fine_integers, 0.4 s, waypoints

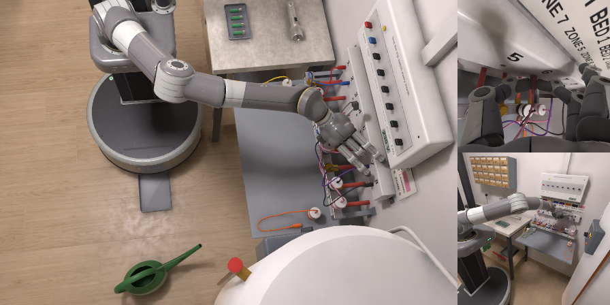R 557 755 254, 46 72 -52, 74 1 67, 8, tips 0 -17 157, 30 95 176, 0 14 160, -30 94 176. Base. Camera 955 190 1597, -30 9 -95, 11 99 6
55676,75498,25357,-15651,-22027,-15066,752,0,-1699,15716,3034,9452,17612,0,1383,16034,-3034,9404,17618,0,0,0

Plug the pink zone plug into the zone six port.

55423,75152,25638,-15643,-22030,-15060,2647,0,-2725,15776,3034,10853,16912,0,2391,16048,-3034,10655,16968,6,0,-8
